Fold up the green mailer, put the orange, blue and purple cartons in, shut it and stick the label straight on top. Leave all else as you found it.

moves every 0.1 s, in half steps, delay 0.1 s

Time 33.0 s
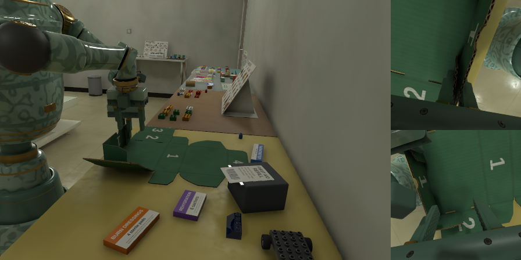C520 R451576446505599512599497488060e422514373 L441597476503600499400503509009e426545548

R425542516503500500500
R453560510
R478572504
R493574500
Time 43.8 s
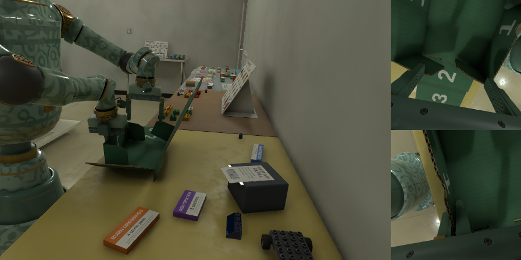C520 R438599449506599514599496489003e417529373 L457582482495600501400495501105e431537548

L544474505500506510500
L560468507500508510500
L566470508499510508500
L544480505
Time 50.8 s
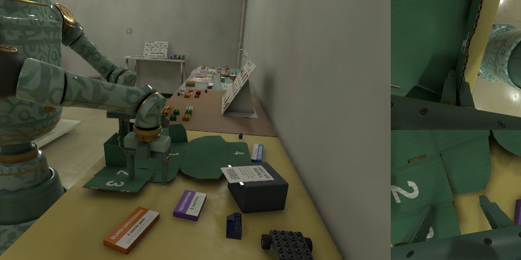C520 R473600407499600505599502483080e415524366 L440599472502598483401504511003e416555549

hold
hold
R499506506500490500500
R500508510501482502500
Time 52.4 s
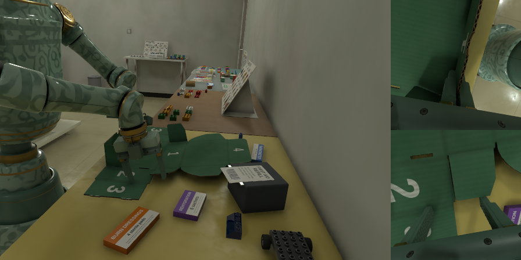C520 R473599408525597504597475499080e408526359 L440599472501598483401503510003e415555549

hold
R496496515510498503500
R495486524515500506500
R497476532519504516500
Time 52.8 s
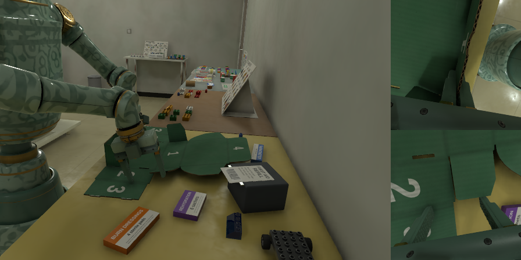C520 R473598409527596507596473499080e407526357 L440599472501598483401503510003e415555549

R496472538519506526500
R498472541517506530500
R498474541512504529500
R499484546506502521500
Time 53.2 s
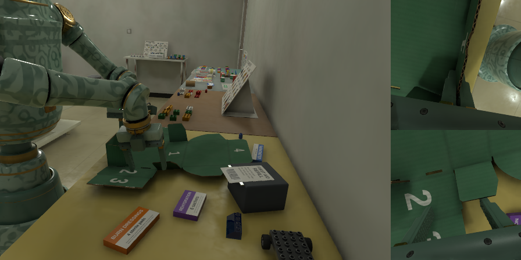C520 R473593415513598518599488492080e411524360 L440599472502598483400504509003e415555549

R500494550502500513500
R502498549498500507500
R502496546
R502504546494500502500
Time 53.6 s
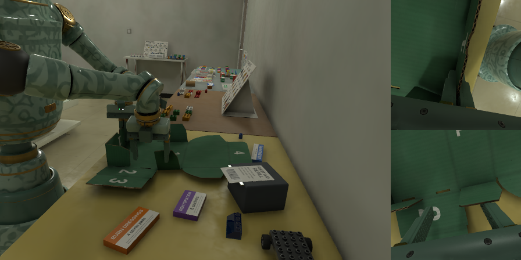C520 R473591425502598520600500491080e417523369 L440599472502598483401504510003e415555549

R504510545493500500500
R503520540490500500500
R501526534490498500500
R500530527493498500500
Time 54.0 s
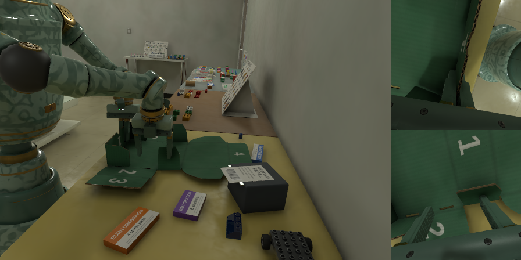C520 R474594434501599515600500490080e422524377 L440599472502598483401504510003e415555549

R500530520493500500500
R500528513494500499500
R500518507497500500500
R500490503e505488504
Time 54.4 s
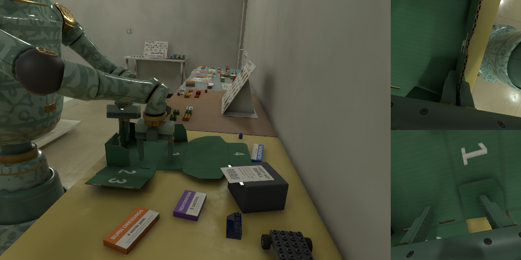C520 R474600439501600509600500491080e423526385 L440599472502598483401504510003e415555549

R498460501
R498444501
R498440501
R490422503
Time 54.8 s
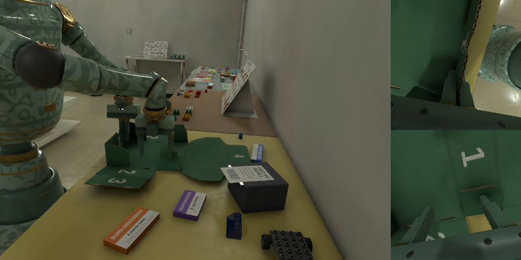C520 R474594439501600509600500491080e424522384 L440599472502598483401504510003e415555549

R473408508
R442428516502500499500
R417460522503500498500
R418484521503500498500
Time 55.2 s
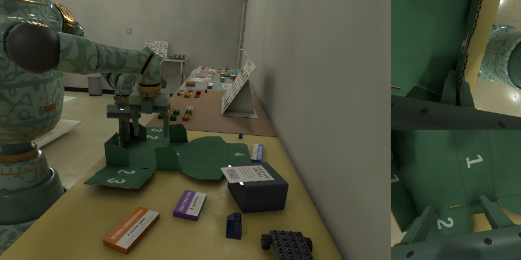C520 R468578441502600509600499491080e425513378 L440599472502598483401504511003e415555549

R433496518
R442502516503500500500
R440504517
R432516519504500499500
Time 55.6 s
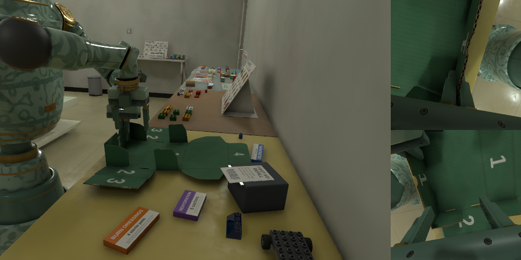C520 R453576445504599511600497491080e423512373 L440599472502598483401504511003e415555549

R426532521
R445556514502498499500
R473572508
R491582502
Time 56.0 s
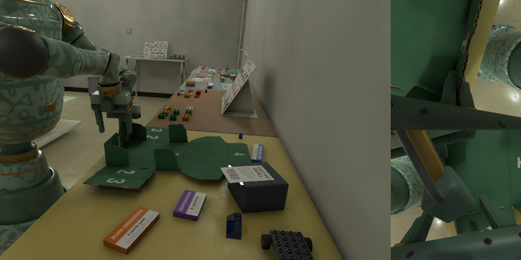C520 R440583449505599513600496491080e421517372 L440599472502598483401504511003e415555549

R497576500
R499546498
R499514498
hold
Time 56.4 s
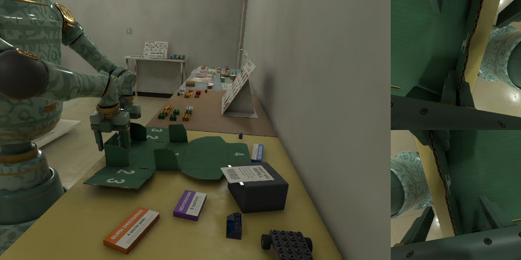C520 R439597449504599513600497491080e418527374 L440599472502598483401504511003e415555549

hold
R500500500
hold
R500508500500502500460
R499520498500502500460
R497524500500502500460
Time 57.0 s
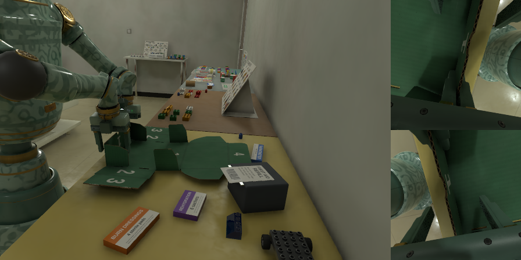C520 R439598449505599513600496491070e418527374 L440599472502598483401504511003e415555549

R497514500500500500460
hold
hold
hold
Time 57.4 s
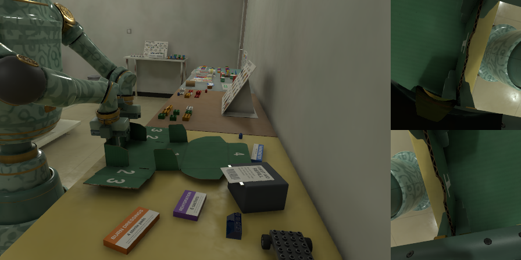C520 R439602449505599513599496490003e417529374 L440599472502598483401504510003e415555549

hold
L500476500500500500540
L500450500500500500540
L502418499500500500540
L506404501500500500540
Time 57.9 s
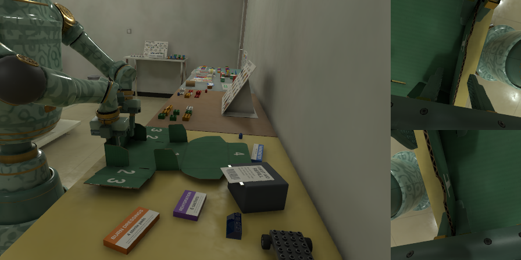C520 R439601449505599513599496490003e417529374 L440592472502598483401504510043e418553549

R498502501 L524416505502500503540e548448497
R500504500 L544442509506500505523e540456490
R500506500 L572468516509500508500e535462484
R500508500 L594488522512500509500e532466479
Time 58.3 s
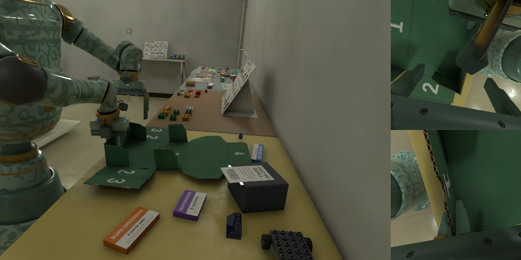C520 R439602449505599513599496490003e417529374 L447576473500599486401501511105e427542549

R500512500 L606496525512500509500e530468470
R500514500 L605498524512500509500e530468460
R500516500 L606498525512500509500e530468450
R500518500 L604500525512500509500e527468440
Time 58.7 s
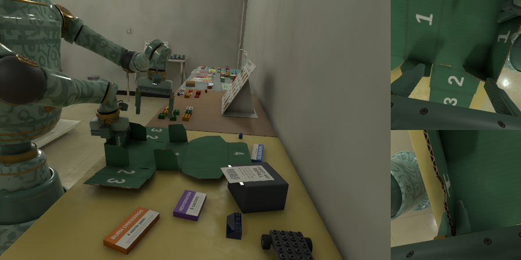C520 R439602449505599513599496490003e417529374 L469576478492600495401493511105e434535542

L583508520509500506500
R499518498 L558520514507500502500
L532542509504500499500
L515562504
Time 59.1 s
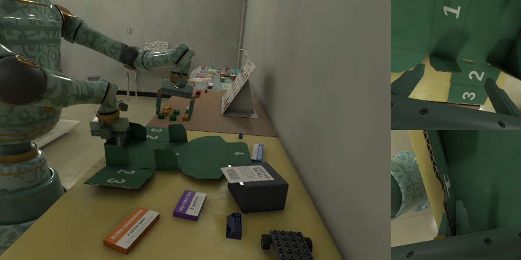C520 R439602449505599513599496490003e417529374 L484579481487599501401487510105e438530531

L506570501
L500564500
L493540500502498499500
L486516501
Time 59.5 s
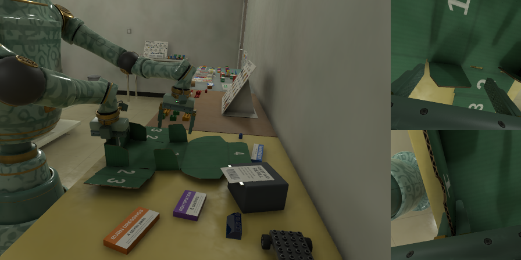C520 R439602449505599513599496490003e417529374 L485592482488599501401488510105e436535527

L484498502500498497500
L484490502
L483488500500496500500
L480486500
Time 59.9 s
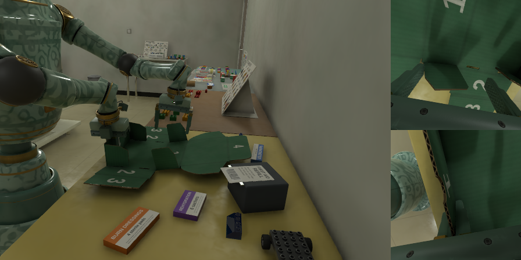C520 R439602449505599513599496490003e417529374 L482591482490599501401490508107e434537530

L477484502500496503500
L472484503500496503500
L468486501500496500500
L464488499500496500500
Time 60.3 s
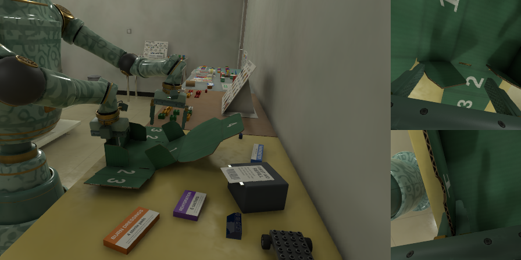C520 R439602449505599513599496490003e417529374 L477587482491600501401491505106e434537535

L463490500500496503500
L461494502500496503500
L463498500500496503500
L463500500500496503500
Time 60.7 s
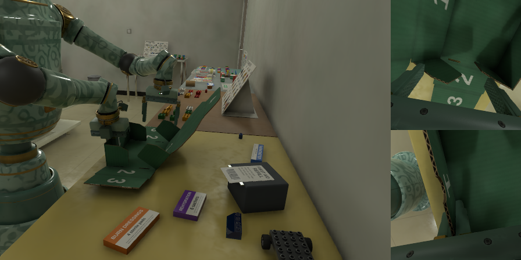C520 R439602449505599514599496490003e417529374 L470584483493600500400493502106e433538541

L464504499501496504500
L463506500502496503500
L463508500501496502500
L464510499500496503500
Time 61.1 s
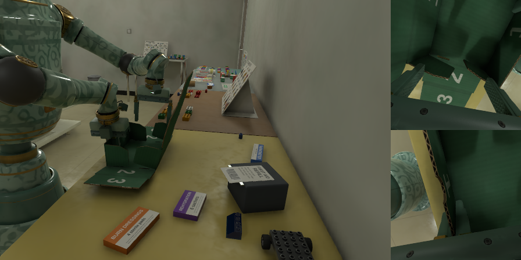C520 R439602449505599514599496490003e417530374 L463584483494600500400494499106e432538545

L466508498
L470506497500498503500e492510506
L480504497
L492504499
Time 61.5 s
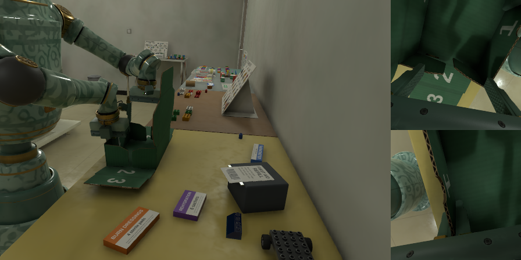C520 R439602449505599514599496490003e417530374 L456585482494600500400494497106e430540547

hold
hold
L494500502
L491500504
L492500503500500497500
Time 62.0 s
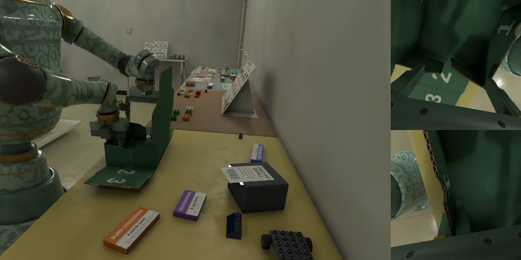C520 R439602449505599514599496490003e417530374 L455585482494600500400494497106e429540548

L497504500501500492500
L502512499
L503518500
L501518502
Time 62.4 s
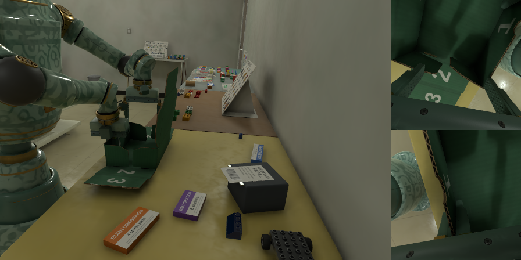C520 R439602449506599514599496490003e417530374 L455585483498600500400498497105e429541549

hold
hold
hold
L503520500
L503520500499500506500
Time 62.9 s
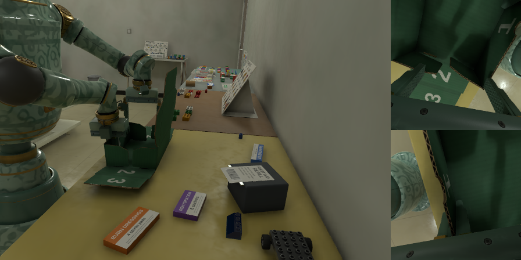C520 R439602449506599514599495490003e417530374 L454585483498600500400498497104e428541549

L503522500
hold
hold
R499504498501500502540
R500486500500500500540
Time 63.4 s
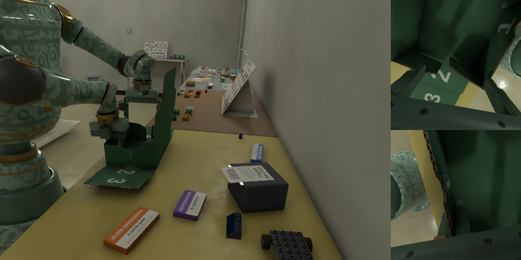C520 R439602449506599514599495490003e417530374 L454585483498600500400498497103e428541549

R502448499500500500540
R504412499500500500523
R504400489503508500500
R506408475504518502500
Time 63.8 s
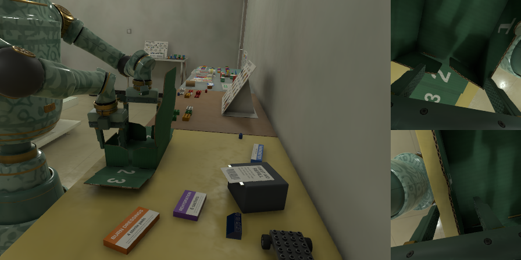C520 R438592449507599514599494490064e419524372 L454585483498600500400498497104e429541549

R510444447510536503500
R513476420514554502500
R515496406517564502500
R515504404517566502500
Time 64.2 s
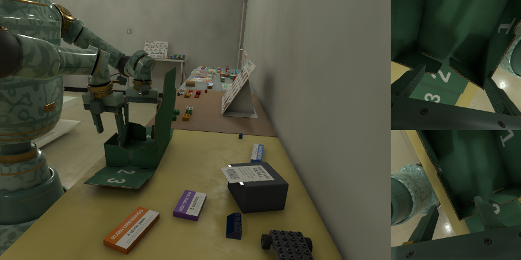C520 R440578439511598518594496466063e413515360 L454585483498600500400498497104e429541549

R516506405517566502500
R516506405517566502500
R516504405517564502500
R515504404517564502500
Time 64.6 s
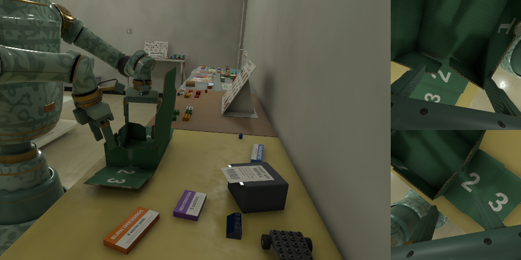C520 R442579418520595523567505426063e396515344 L454585483498600500400498497104e429541549

R515506404516564501500
R517506402516564501500
R516510401514560502500
R513516400513552500500
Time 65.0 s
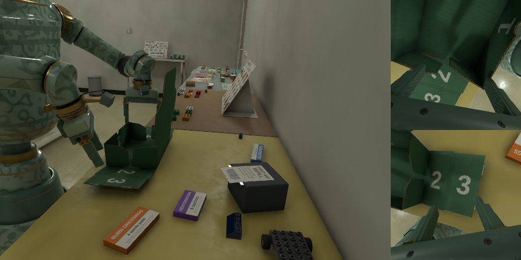C520 R445580398530592524525516405063e379512335 L454585483498600500400498497104e429541549

R506526408508534501500
R501534422503516500500
R500524453500504500500
hold
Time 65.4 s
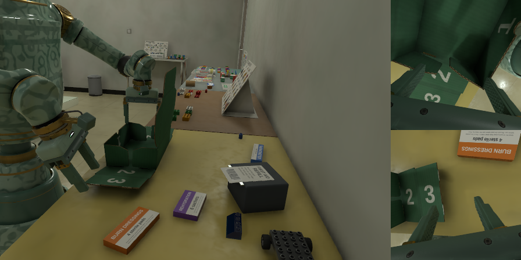C520 R445584378536591521499523403063e368509331 L454585483498600500400498497104e429541549

hold
R504502502
hold
hold
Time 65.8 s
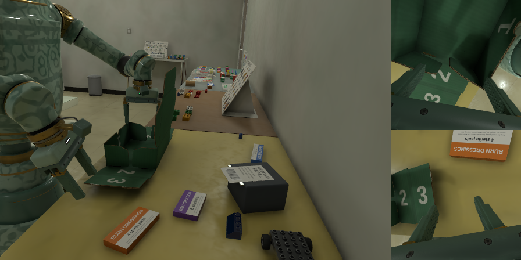C520 R445585376536591521499523403063e367509331 L454585483498600500400498497104e429541549

R506502501
R507504500
hold
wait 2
R504530509 L503520500501500504496
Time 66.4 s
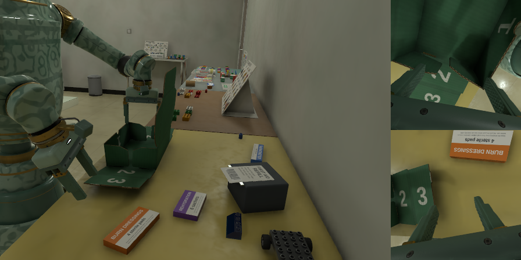C520 R446586376536591521499523403063e368509331 L454585483498600500400498497104e429541549

R506558518
R506566518e528524511 L503520500
R502554516 L501520502498500501500
R505532526
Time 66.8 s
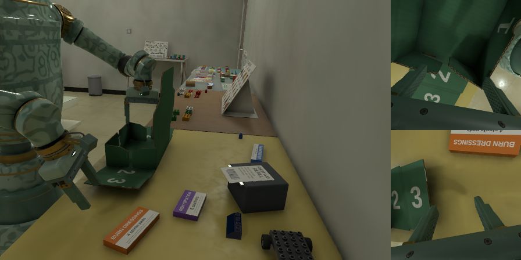C520 R446595379535591521499523403063e372513333 L454585483497600501400497497098e429540549

R504510539
R508476544504498499500
R508452554514494499500
R509436568522492499500
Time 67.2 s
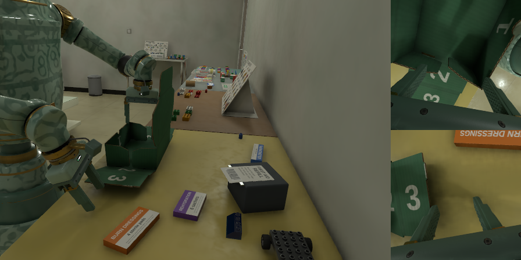C520 R447597385536591522499523403061e375516334 L454585483496600501400496497099e429540549

R513428580529490498500
R514442592533488498500
R515464596536486498500
R514490592536486498500
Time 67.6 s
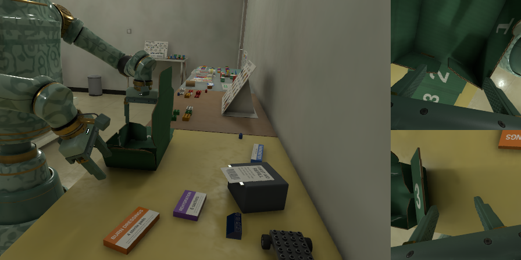C520 R449583400535584541507541409063e377514334 L454586483496600500400496498099e429541549

R512506586535488496500
R510514580532488496500
R512510573528490497500e530532523
R510504563
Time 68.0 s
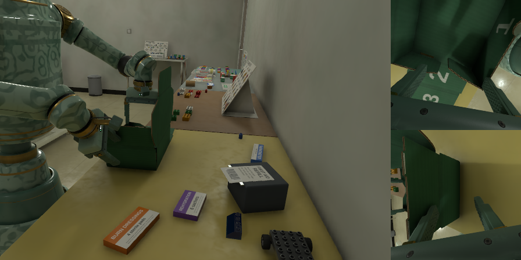C520 R451583419532570564516562423063e382520338 L454586483496600501400496498099e429541549

R506500555500500500500
R502500553484504502500
R502502549469510506500
R502506539455516504500
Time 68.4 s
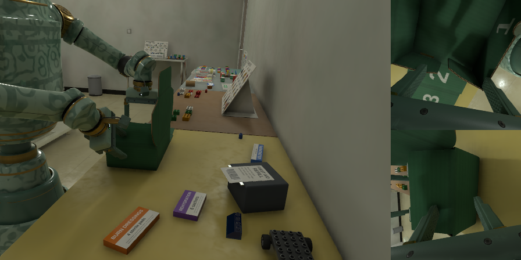C520 R452583430531569565517564425063e390523342 L454586483497600501400497498099e429541549

R505510526445522504500
R515518514444522502500
R528526507444522502500
R536536501448520494500
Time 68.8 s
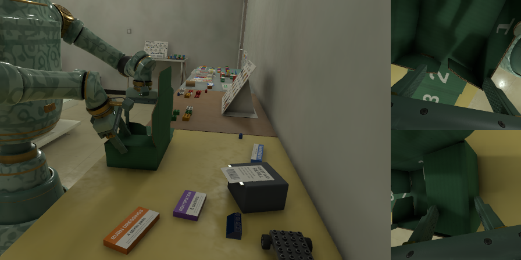C520 R452585437534588534504534406064e404524353 L454586483497600500400497498099e428541549

R539540496455518484500e553512578
R537540482468514477500
R530534470478508477500
R518524464474496482500
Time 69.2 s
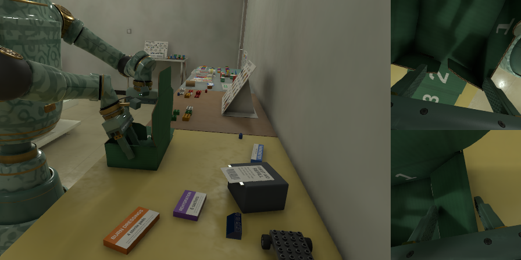C520 R459593436545589500493504400064e415526368 L454586483497600500400497497099e428541549

R508512464463486488500
R504508475456480498500
R500508487458480504500
R501506494472488503500
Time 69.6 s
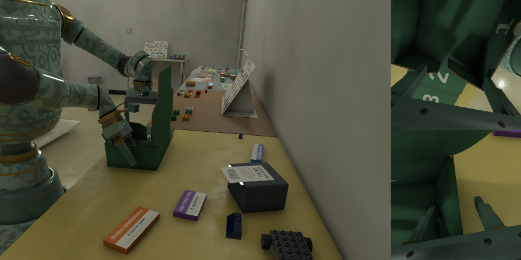C520 R461596429553583484500481402064e416528371 L454586483497600500400497497099e428541549

hold
hold
R501508494501500502460
R499508496506500501460
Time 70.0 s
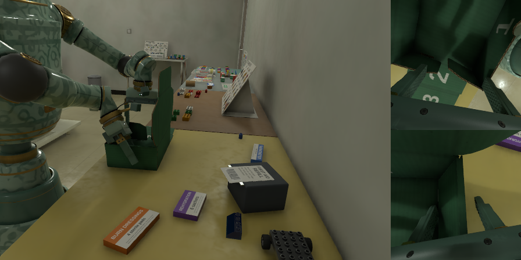C520 R461597429553581477506469405064e418528375 L454586483497600500400497497098e428541549

R504506492507502500460
R503506498508502501490
R501506502503502500490
R501506502498502501490
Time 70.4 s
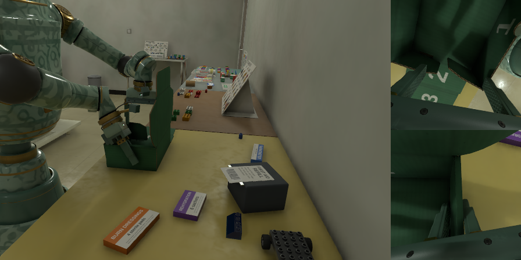C520 R461597429553583483506476403021e417528372 L454586482496600500400496497099e428541549

R501504502497500500490e505496506
R501504502496500501490
R501504502496500501490
R501504502496502501490
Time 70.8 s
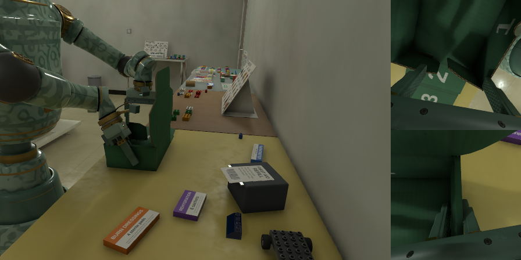C520 R461597429553583484506477403020e417527371 L454586482496600500400496497099e428541549

hold
hold
R501504502493500500504
R500514500
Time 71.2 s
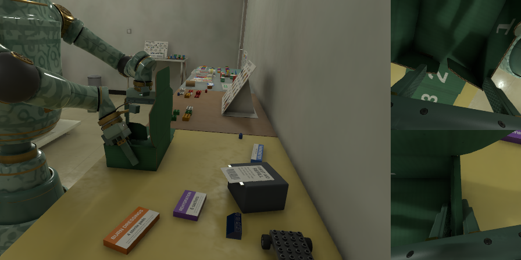C520 R461597429553583484506478403019e417527371 L454586482496600500400496497099e428541549

R500524500
R500528500
R500528500494502502504
R500528500
